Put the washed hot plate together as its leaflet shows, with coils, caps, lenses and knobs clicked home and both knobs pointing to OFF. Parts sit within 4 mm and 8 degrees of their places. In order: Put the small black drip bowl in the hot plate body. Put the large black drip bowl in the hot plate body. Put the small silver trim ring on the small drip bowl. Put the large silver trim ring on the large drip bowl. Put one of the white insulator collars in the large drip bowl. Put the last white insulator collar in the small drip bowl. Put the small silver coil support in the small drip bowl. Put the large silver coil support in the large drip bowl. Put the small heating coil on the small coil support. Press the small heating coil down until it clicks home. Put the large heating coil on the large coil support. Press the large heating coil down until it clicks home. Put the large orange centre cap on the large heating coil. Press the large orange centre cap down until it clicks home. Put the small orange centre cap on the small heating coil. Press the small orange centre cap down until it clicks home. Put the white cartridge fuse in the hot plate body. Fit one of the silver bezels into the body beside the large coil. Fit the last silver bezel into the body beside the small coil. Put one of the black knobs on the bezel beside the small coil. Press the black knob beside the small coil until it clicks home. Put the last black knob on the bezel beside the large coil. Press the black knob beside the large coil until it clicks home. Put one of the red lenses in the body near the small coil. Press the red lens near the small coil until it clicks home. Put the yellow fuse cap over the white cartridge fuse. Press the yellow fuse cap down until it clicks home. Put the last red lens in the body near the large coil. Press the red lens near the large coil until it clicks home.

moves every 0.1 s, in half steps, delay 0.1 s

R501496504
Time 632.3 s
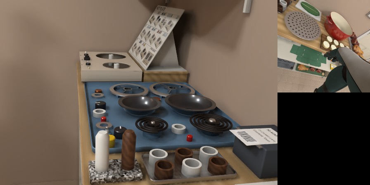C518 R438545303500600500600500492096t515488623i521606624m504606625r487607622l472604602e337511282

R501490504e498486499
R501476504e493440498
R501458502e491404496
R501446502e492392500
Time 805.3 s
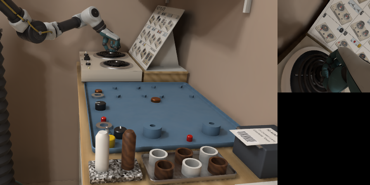C518 R471574624504600504597495523000t516543605i520552607m506545563r490542556l478542551e390541560

hold
hold
R495504497
R498502499t508526473i508472473
R498500499t508525473i508473473
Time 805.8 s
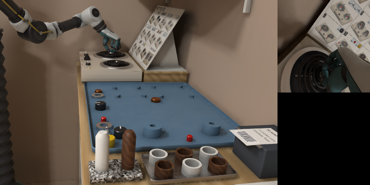C518 R471574624504600503597496523000t516544605i520552607m506545563r490543555l478542551e390541560

R495498497499500502500t508525474
R492492494495500505500t506517483i506481482m500500503r500499502l500499501
R489482489493500506500t503500495i502498496m500499506r500498506l501499503
R494468485495502504500t501487501i499512501m500499509r500499506l501498507
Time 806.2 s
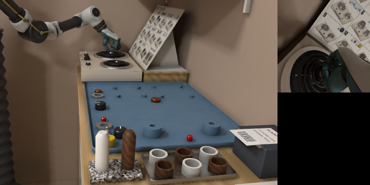C518 R470573623501600501597499523000t516543605i519552606m506545564r490543557l478541551e390541561

R502458477497504503500t501485503i499515503m500500506r500498508l501499505
R516458452498508501500t500488503m500500506
R529462424500514500500i499504501l500500502
R537474401500518500500t500500499
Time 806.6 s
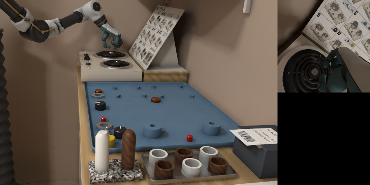C518 R472566616500600499598500519011t517529606i519566609m506544573r490540565l479540557e393542557

R542480391500518500500t500501500i499499500l500500502
R539486394498518501500i499498500
R537488402498516501500t500501501
R527490426500512500500t500501500l501499501
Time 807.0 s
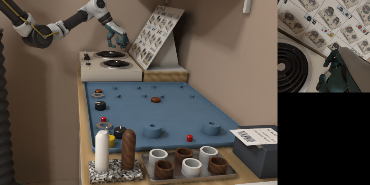C518 R481563595499600499600501506009t517529606i518564608m506544574r490540566l478540559e401546545

R519492447500508500500
R508494471t500501500
R501496489t500501500
hold
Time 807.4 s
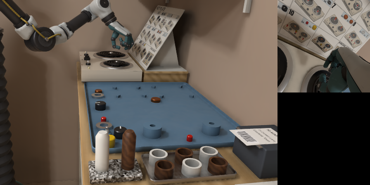C518 R485562586499600499600501502008t517531606i518564608m506544574r490540566l479539560e404547539

hold
hold
hold
Rt501497505i500504506m500500504
Rt501486514i498517515m499504522
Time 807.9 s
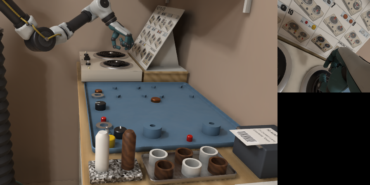C518 R485562586499600499600501502007t517531606i518564609m506544575r490540566l479539560e404547539

Rt502469518i502532517m498526543
Rt498464512i504533509m499552544
Rt498471503i506523500m500556527
Rt497485498i505510497m502536507
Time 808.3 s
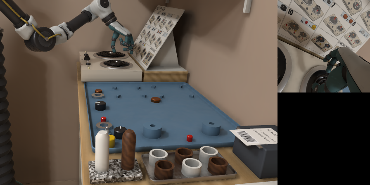C518 R485562586499600499600501502077t517497625i520599626m504579623r490540566l479539560e404547539

Ri503504499m502517500
hold
R497496497t499506501i501493501m500494500
R503498482500502500500t499511501i500486501m500489499
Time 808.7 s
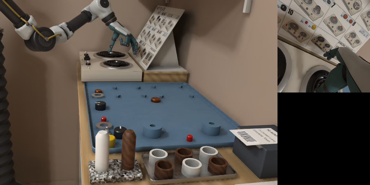C518 R485562586499600499600501502096t516488623i523606624m506606626r490540566l479539560e404547539

R513498463500504500500t500515501i500487501m500489500
R522500438500510500500t500512500i500489500m500488500
R531502417500514500500t500512500i500489500m500488500
R537502402499516498500t500511500i500490500m500488500
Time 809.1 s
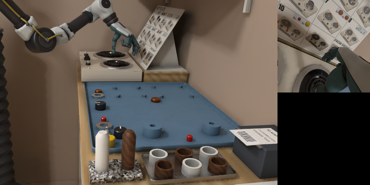C518 R488563577499600499600501497070t515504624i524589626m506590625r490540566l479539560e408547530

R540502396499516498500t500506500i500496500m500495500
R538502392500518500500t500504500i500496500m500495500
R538502392500518500500t500503500
R539500394500518500500t501518498i499490499m500490498r500501498l500501498
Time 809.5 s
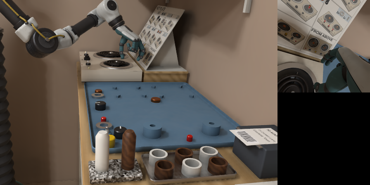C518 R497564556499600499599501485053t515513624i523581626m506581625r490540566l479539560e415545511

R541500395499518498500t500507499i500496499m500496499r500501500l500500499
R541502393499518498500t500497500i500502500m500502500r500500501l500500501
R541504393500518500500m500505501l500500501
R539506394500518500500
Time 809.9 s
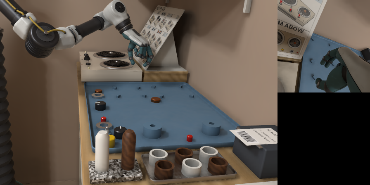C518 R506565535500600499596500473044t515518624i523577625m506577625r490540566l479539559e420537492

R539510394500518500500
R540516396499518498500
R538522398499518498500
R533532410499516498500
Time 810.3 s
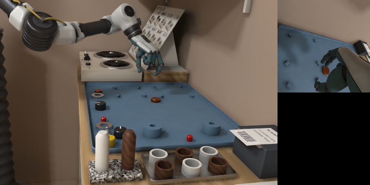C518 R515568514500600500592500462050t515515624i523579625m506579625r490540566l478539559e423529480

R529542424500514500500
R516546452500510500500
R507540479499506498500
R499522496498504499500
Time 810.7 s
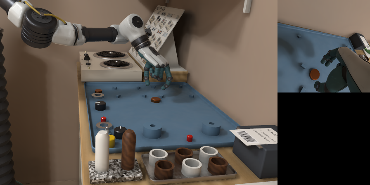C518 R520577501499600500589501454050t515515624i523579625m506579625r490540566l478539559e422529481

R498506501
hold
hold
hold
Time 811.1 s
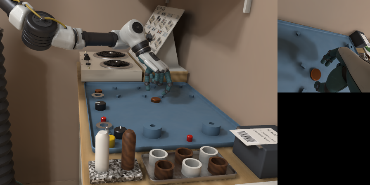C518 R521580501500600499588500453050t515515624i523579625m506579625r490540566l478539559e422530482

R496508499
R496520499502500499500
R496526501
R498522501
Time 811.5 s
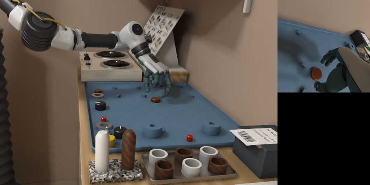C518 R520583500500600500588500453050t515515624i523579625m506579625r490540566l478539559e421532483

R498518501
R498514501t500506500i500495500m500495500
R496508501
R496504501t500506500i500495500m500495500
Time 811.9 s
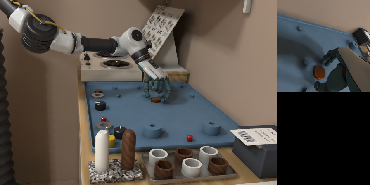C518 R521587500500600500588500453045t515517624i523577626m506577625r490540566l478539559e421533485

Rt500504500i500495500m500495500
Rt500504500i500495500m500495500
Ri500495500m500495500
Rt500504500i500495500m500495500
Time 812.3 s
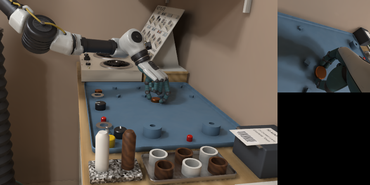C518 R521587500500600500588500453033t515523624i523571626m506571625r490540566l478539559e421534486

Rt500499500i500494500m500495500
Rt500502500i500498500m500499500
Rt500508498i500498499m500499499r500500498l501500499
Rt501514497i500497498m500498498r500500497l501500497
Ri499496498m500496498
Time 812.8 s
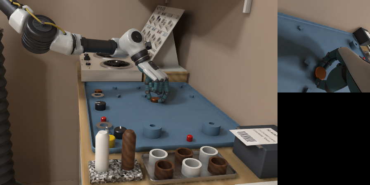C518 R521587500500600500588500453030t515523624i524569626m506568625r490540565l479539559e421534486

Ri499494499m500494499r500500497l501500497
Rm500494499r500500497
Rl500500498
Rr500500497l500500498
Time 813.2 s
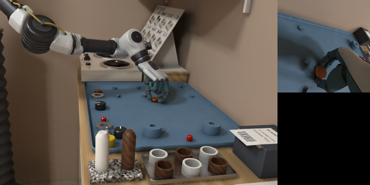C518 R521587500500600500588500453029t515524624i524569625m506568625r490540561l479539555e421534486

hold
Rr500501497l500501498
hold
R496498501
Rr500501498l500501498
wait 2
R497482503500498500500r500501499
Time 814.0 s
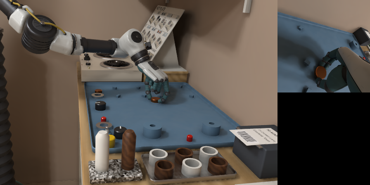C518 R521587500500600500588500453029t516524624i524569625m506568625r490541557l478541551e421534485

R494464508500496500500
R487448528499490498500
R478442554500486500500
R468444579500480500500
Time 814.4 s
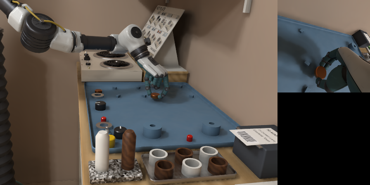C518 R519581504501600500590499457029t516524624i524569625m506568625r490542556l478541551e421531481

R462450596500476500500
R458458603500474500500
R459462605500474500500
R459466605500474500500
